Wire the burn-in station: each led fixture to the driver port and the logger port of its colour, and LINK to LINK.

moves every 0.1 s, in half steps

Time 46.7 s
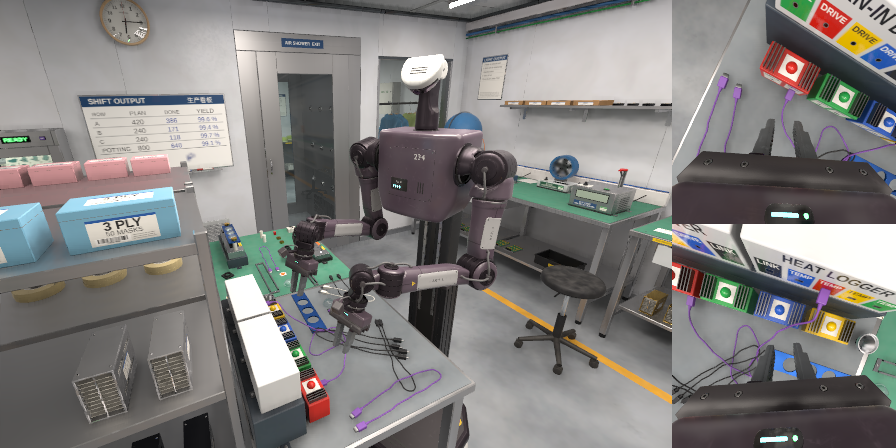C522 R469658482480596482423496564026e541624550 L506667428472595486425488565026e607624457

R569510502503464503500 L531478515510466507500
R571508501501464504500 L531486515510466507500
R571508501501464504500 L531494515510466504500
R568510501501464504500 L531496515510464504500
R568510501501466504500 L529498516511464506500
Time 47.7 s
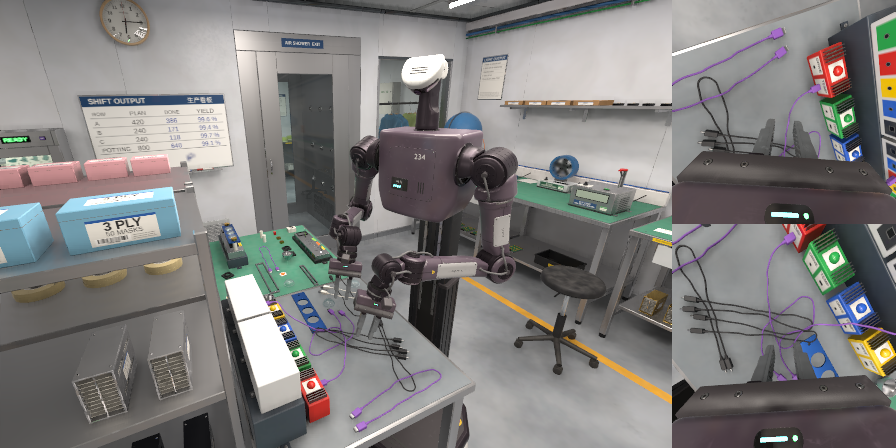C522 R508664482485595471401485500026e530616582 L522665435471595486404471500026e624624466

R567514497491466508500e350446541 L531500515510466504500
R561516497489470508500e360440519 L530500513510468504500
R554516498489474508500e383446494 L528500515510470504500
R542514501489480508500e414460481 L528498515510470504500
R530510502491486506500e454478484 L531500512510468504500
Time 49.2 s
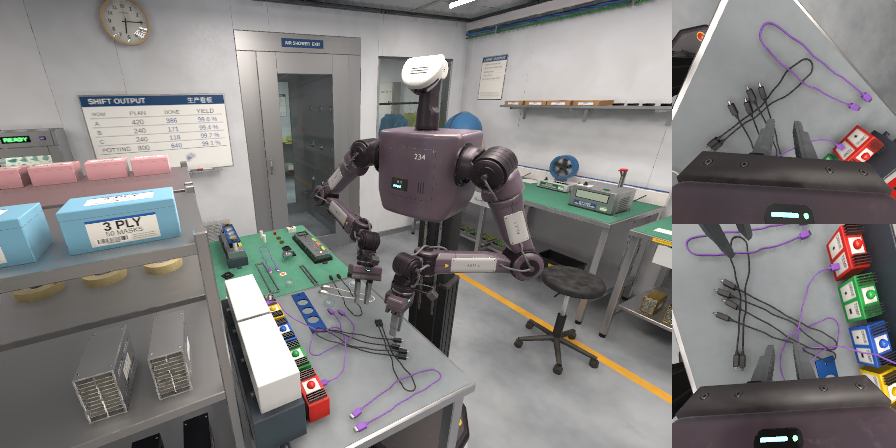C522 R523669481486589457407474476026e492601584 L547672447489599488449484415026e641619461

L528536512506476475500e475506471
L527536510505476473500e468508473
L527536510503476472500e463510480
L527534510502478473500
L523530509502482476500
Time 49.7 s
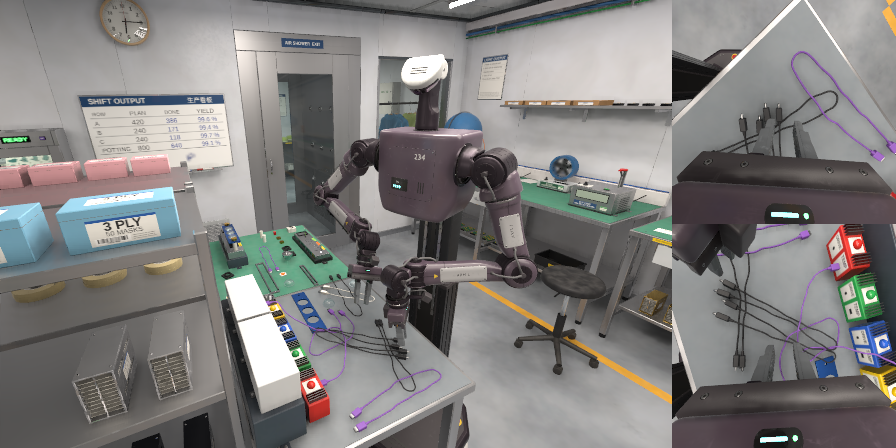C522 R523669481486589457407474476026e492601584 L554682449517598492467498406026e633621454

L515520507502486484500
L510510504500492492500
L506504503
hold
L503500500500500500500
hold
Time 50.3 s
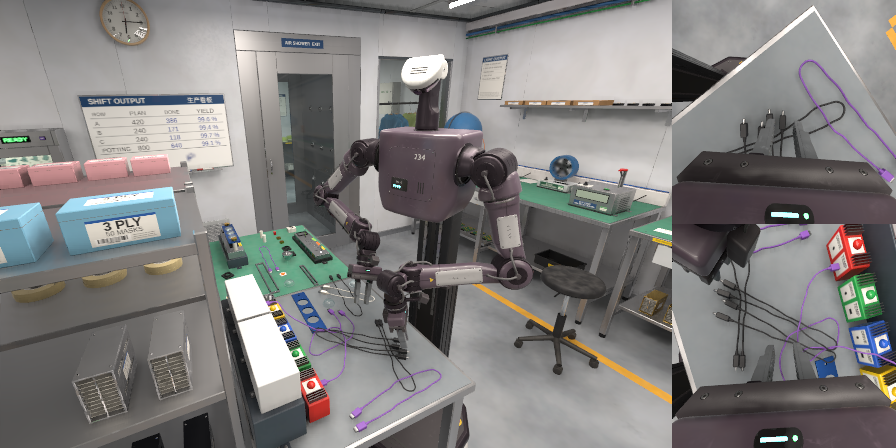C522 R523669481486589457407474476026e492601584 L556685450524597493472500404026e630621453

hold
L501498501
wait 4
L500500500
R500500500 L499500499
L499500499
hold
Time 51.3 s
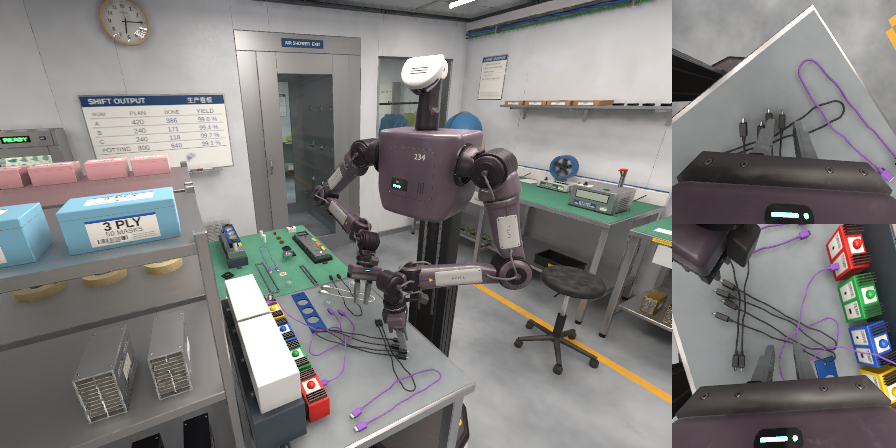C522 R523669481486589457407474476026e492601584 L555685449524597493472500404026e630622453

hold
L501512501500496500496
L503528500500492500500
L503544500500488500500
L503556500500488500500
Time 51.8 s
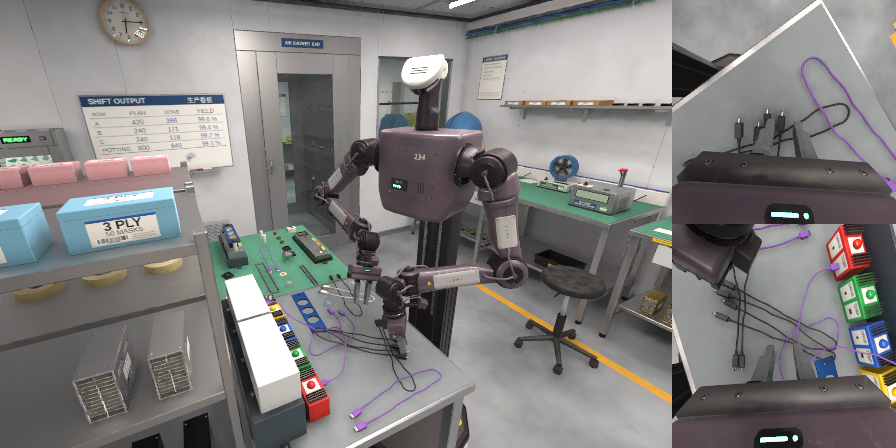C522 R523669481486589457407474476026e492601584 L555691449524597494478500403022e628623457

L501552501500492500500
L499538501
L503500500500500500500
hold
L501500501
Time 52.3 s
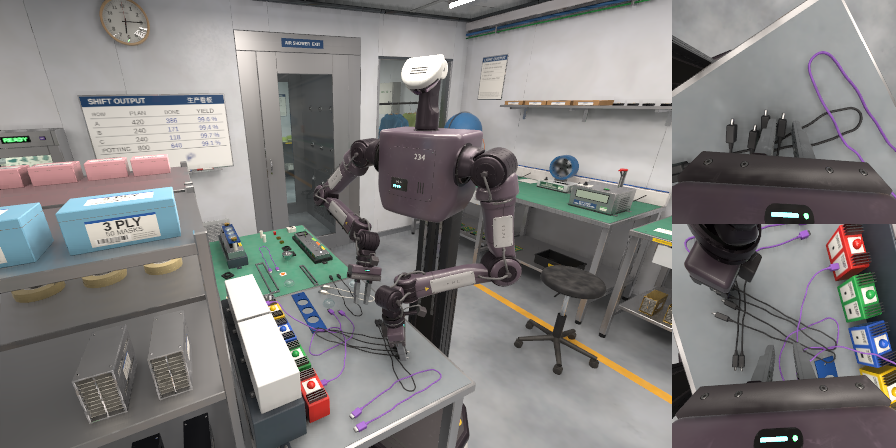C522 R523669481486589457407474476026e492601584 L555697449525597496481501402022e626623461

hold
hold
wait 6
L507498499499504501500
L514498497499508501500
L523500495501510501500
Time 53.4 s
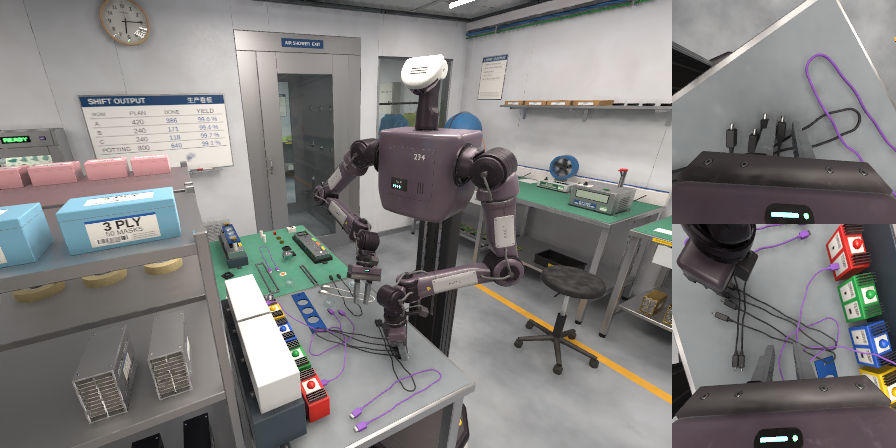C522 R523669481486589457407474476026e492601584 L557696449524597494477500403022e628623460

L526504495501512501500
L514512497499508501500
L501518501
L490512504
L484502504
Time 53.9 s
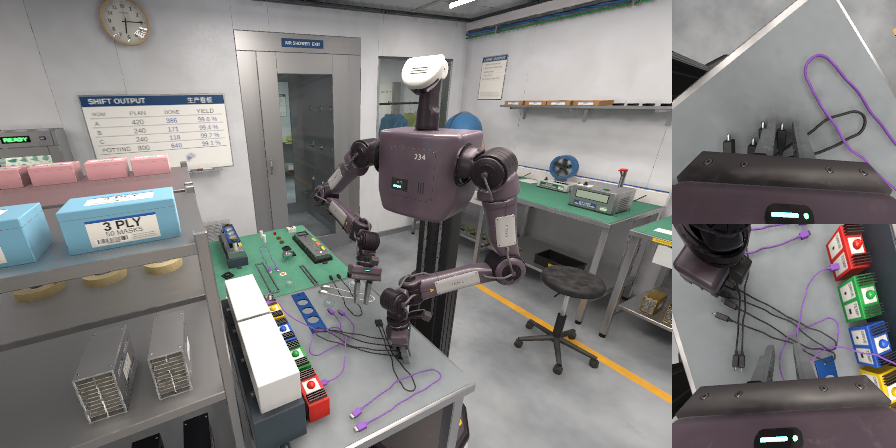C522 R523669481486589457407474476026e492601584 L558699449524597493473500404022e630623462

L483498505
L483498505
L484500504
L489500506
L493502504
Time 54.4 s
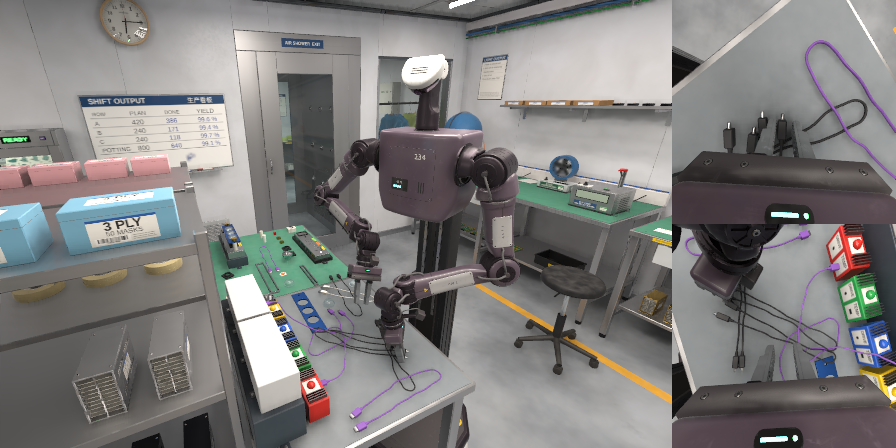C522 R523669481486589457407474476026e492601584 L554699450524597493473500404022e626624461

L496504501
hold
L499504501501500501478
hold
hold
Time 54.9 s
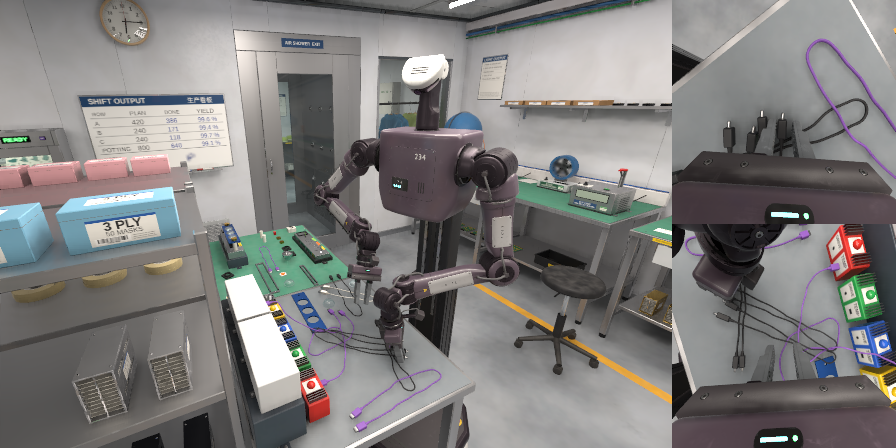C522 R523669481486589457407474476026e492601584 L554700450524597493474500404016e625624461

L500504500500502500500
L500502500
hold
hold
hold
L501500501500500500510
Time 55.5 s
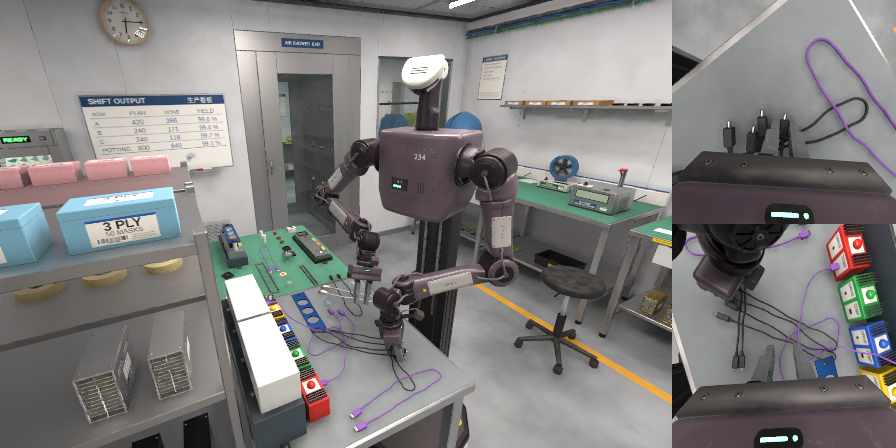C522 R523669481486589457407474476026e492601584 L554700450524597493473500404012e625624461

L501500501500500500506
L497498503
L493498504
L496502501
hold
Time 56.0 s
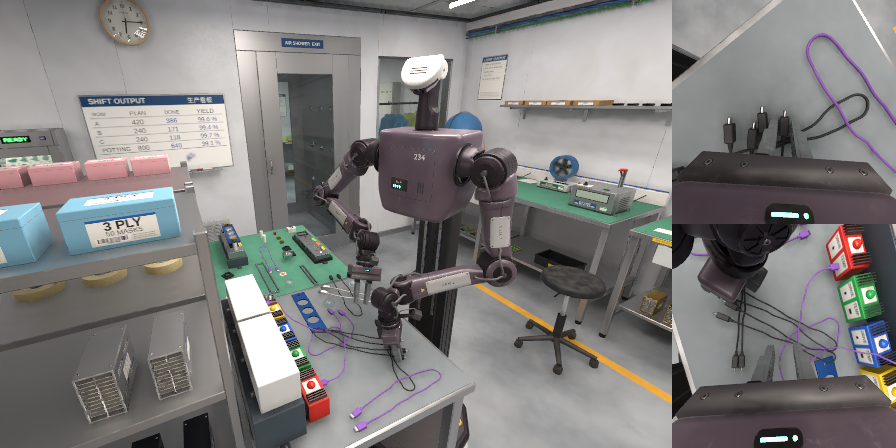C522 R523669481486589457407474476026e492601584 L552700450524597493473500404018e624624461

hold
L503502500500500500482
hold
hold
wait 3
R506498497501496501500 L501490499500502503500
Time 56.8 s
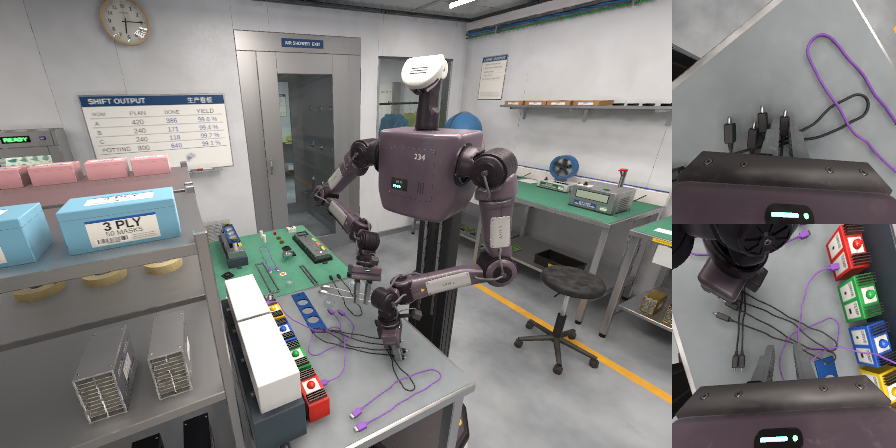C522 R523669481486589457407474476026e492601584 L552700450524597493473500404012e623624461

R511494494506492503500 L501476499501506504500
R521490488508484503500 L500454500501510507500
R530490482513478504500 L497436497500514508500
R536490479514472506500 L489430486500520511500
R537488475514468506500 L475434471501524516500
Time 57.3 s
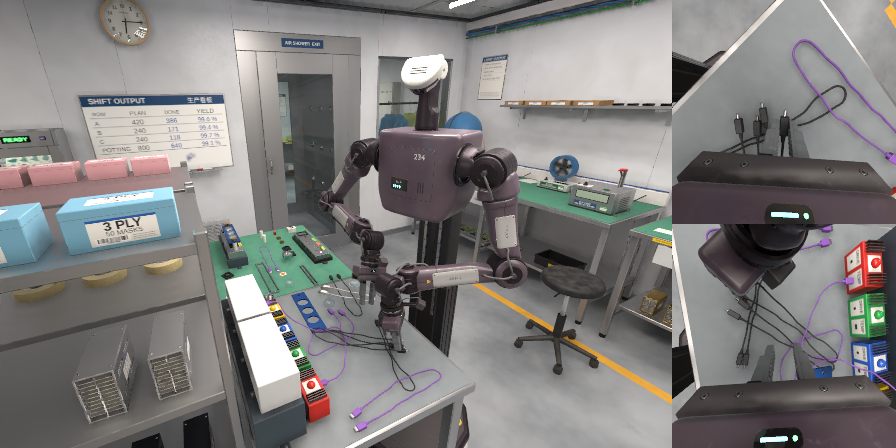C522 R528667477490592463414474457026e499608580 L550686449516598491462498408012e629622456

R537490472511468506500 L461452457500528517500
R539492474508468509500 L451468444498530518500
R537494472506466509500 L443476438498530518500
R536496471504464507500 L440480438496530518500
R539502474504466507500 L441482437493530518500
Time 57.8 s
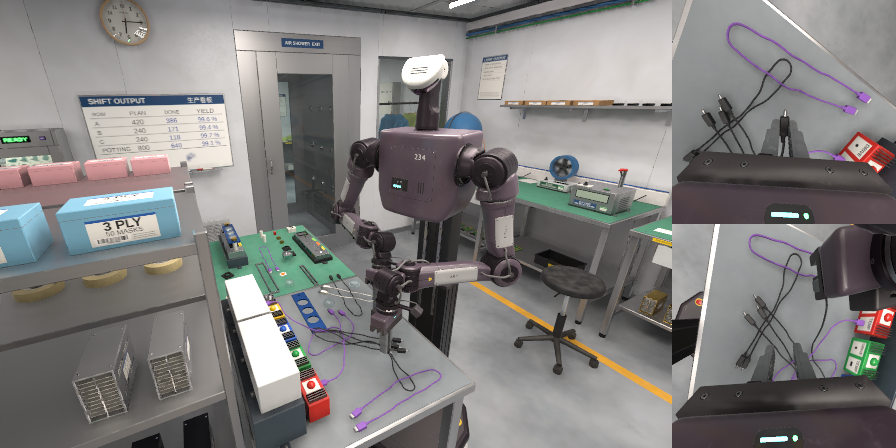C522 R538665469494595468434473430026e511618570 L536677434496599489438489422012e625624461

R540506472506466506500 L444480437493528518500
R539512474506466503500 L447480443493526515500
R538520476507466499500 L454482450493524515500
R537530478511468494500 L468488464494518511500
R534536481514470492500 L480492480496510507500
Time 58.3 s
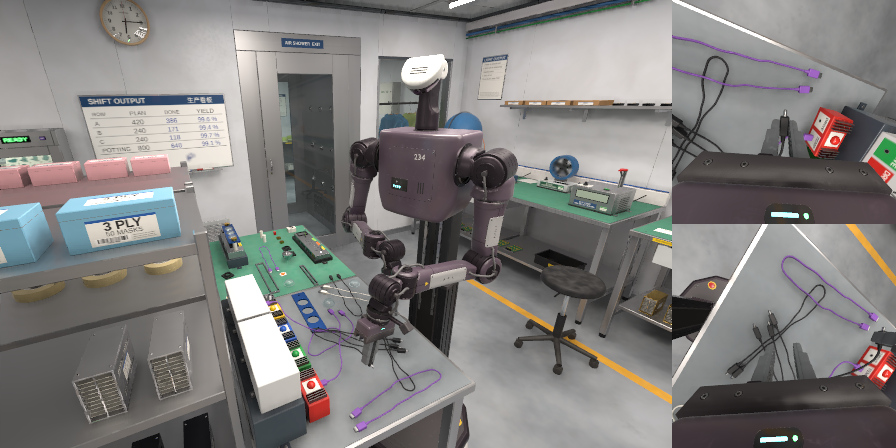C522 R548670461503597475461478411026e525623560 L523673419479597486424475440012e614625468

R533542485516472487500
R530546488517474486500 L500498497
R526546489516478485500
R523542492514480483500
R517528495510486487500 L500498503
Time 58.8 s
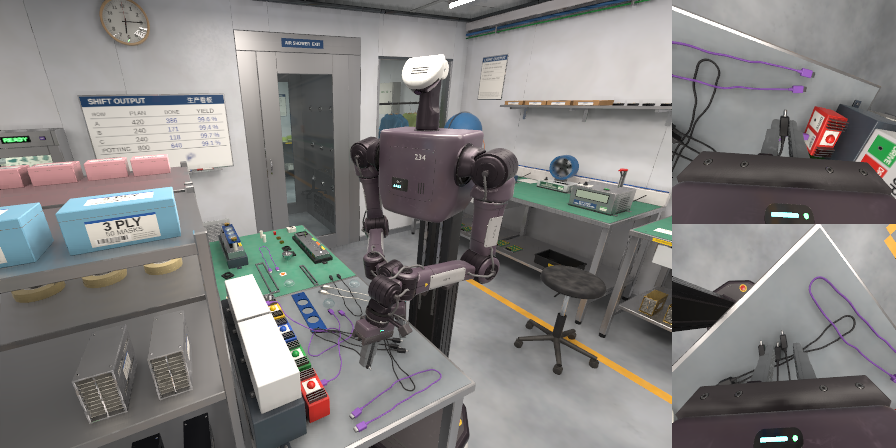C522 R556683457521597493482497402026e545624547 L522672417478596485424473441012e613625468

R510516499506492494500
hold
R500500503500500500500
hold
hold
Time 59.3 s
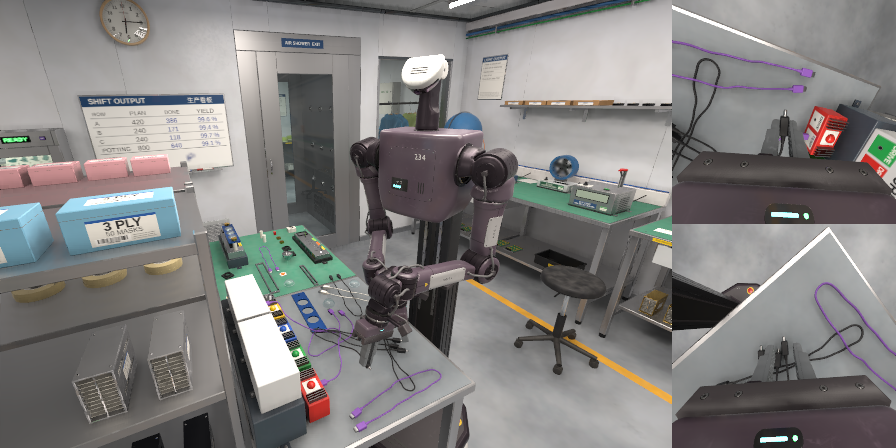C522 R558685457524597496486500401026e546624544 L522672417478596485424473441012e613625468

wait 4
L500498503
R499500501 L499496504
R497500503
hold
hold
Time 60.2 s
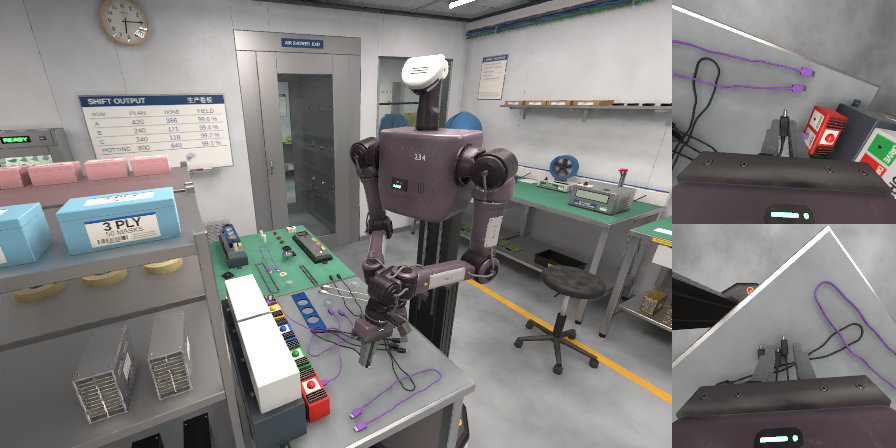C522 R557685457524597496486500401026e546624544 L521672418478596485424473441012e613625468

hold
R504512501
R507526499500498500500
R509544494
R509554494500498497500
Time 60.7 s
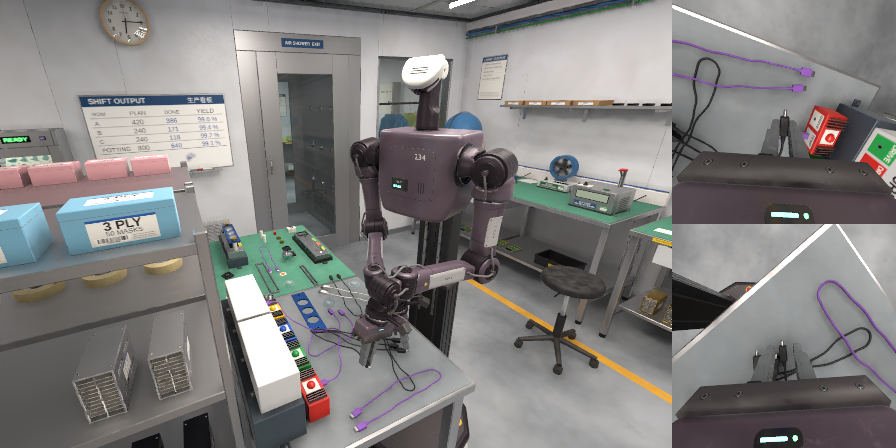C522 R559692456524597497487500401026e542624543 L521672418478596485424473441012e613625468

R504550499
R499538501
R490520504499500501500
R483504505
R482498504
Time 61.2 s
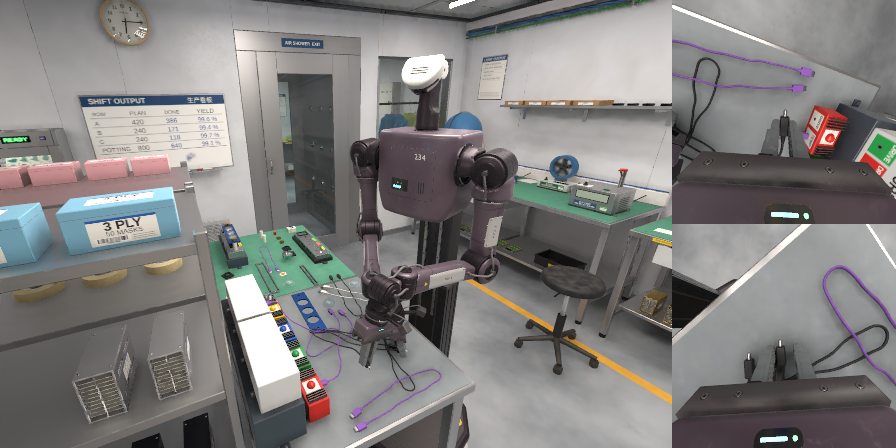C522 R556699456525597497487500401026e536625541 L521672418478596485424473441012e613625468

R484500504
R489502503
hold
R500502503
R500502503500500500474
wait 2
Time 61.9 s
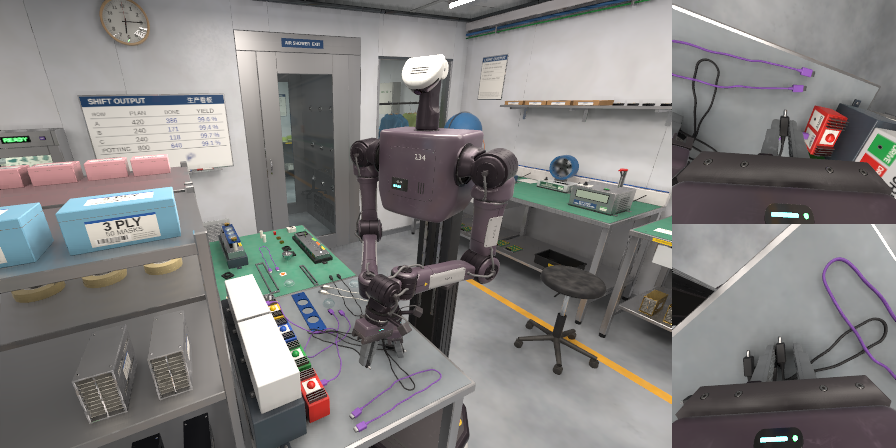C522 R554700456525597497487500401026e536625541 L521672418478596485424473441012e613625468

hold
hold
hold
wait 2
R503500503500500500510
R501498501500500500506
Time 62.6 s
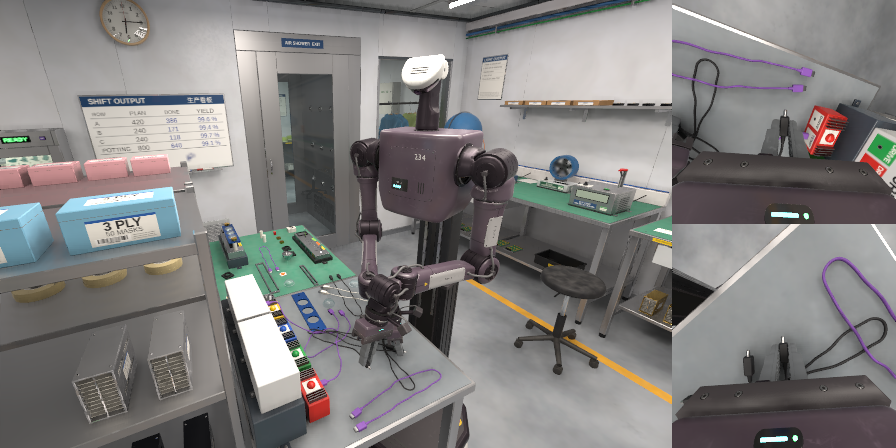C522 R554700456525597497487500401012e536625541 L521672418478596485424473441012e613625468

R497498503
R494498503
R496500504
R497502503
hold
hold
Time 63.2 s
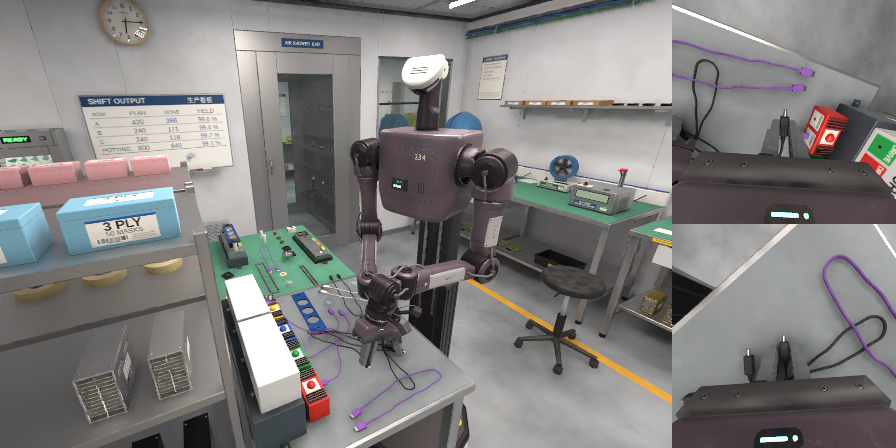C522 R553700456525597497487500401018e536625542 L521672418478596485424473441012e613625468

R499502501500500500482
hold
hold
hold
hold
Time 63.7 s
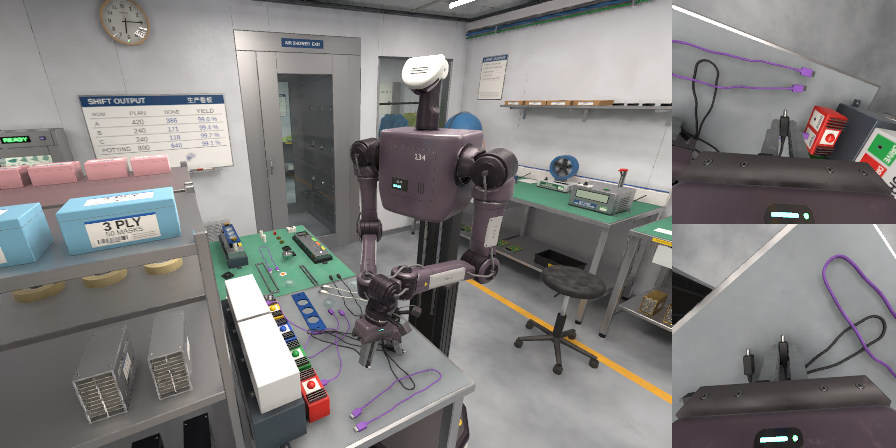C522 R553700456525597497487500401012e536625541 L521672418478596485424473441012e613625468

hold
hold
R500502503
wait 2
L499498501499504499500
L496496499499510499500
L490494496496518499500
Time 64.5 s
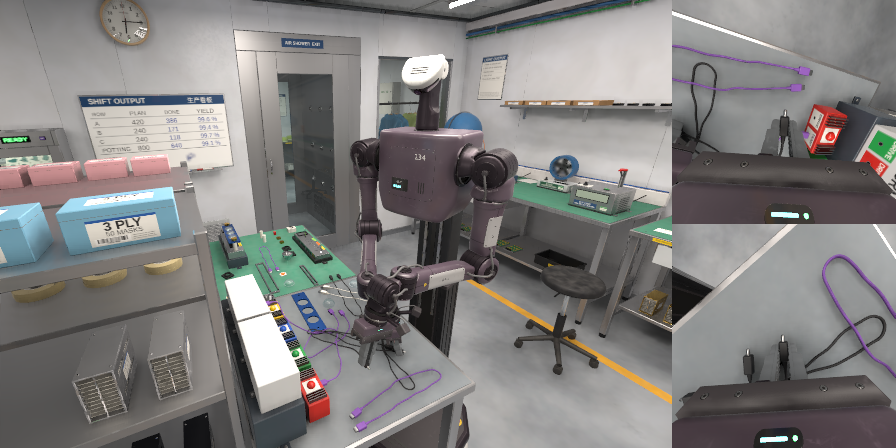C522 R553700456525597497487500401012e536625541 L520672417478596486420473446012e613625467

L486494497494526497500
L482492496493532496500
L480490494493534496500
L482490493493534496500
L482492493492534494500
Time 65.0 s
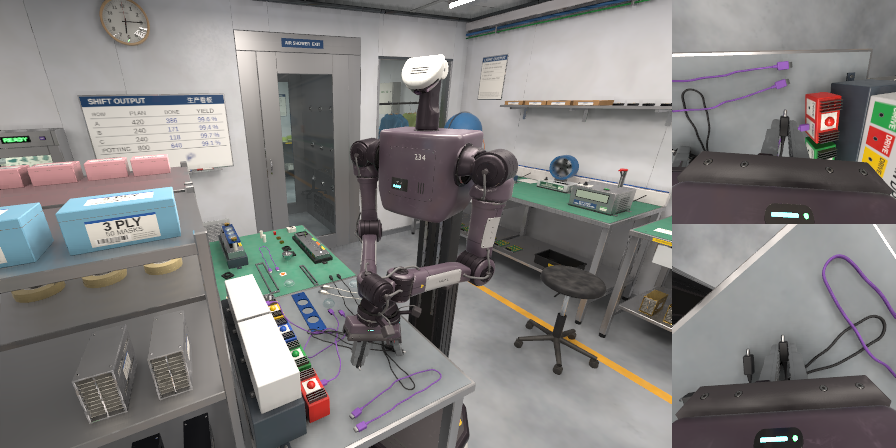C522 R553700456525597497487500401012e536625541 L515670415477596486407474475012e608625464

L480492494492534494500
R500500503 L480490494492534497500
R496492501501504501500 L482490493493534496500
R493480501501510501500 L482490493493536496500
R489460497501518504500 L480490494493536496500
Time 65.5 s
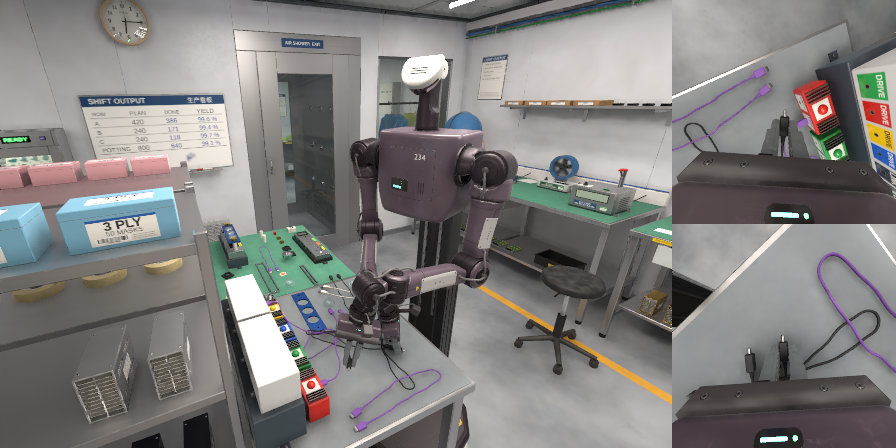C522 R552697456524597496482501402012e537625542 L510668413477596487403478510012e603624461

R482442496503524506500 L482490496492534497500
R477432497504530507500 L483490494492534497500
R476428495503532509500 L482492493493534496500
R475430494501534507500 L482490493493534496500
R475438494501534504500 L480490494490534496500
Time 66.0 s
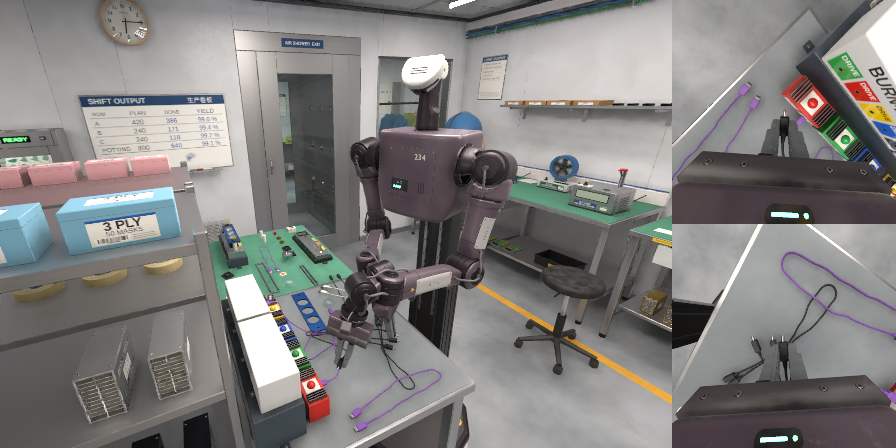C522 R545678454516598492453501412012e545624545 L504665410476596487411484543012e598623458

R477452494501534501500 L480490494490534496500
R477466494500534500500 L482492493493534496500
R477478497501534499500 L482490493493534496500
R477490497500534497500 L480490494493536496500
R479496495501534496500 L480490494492536497500
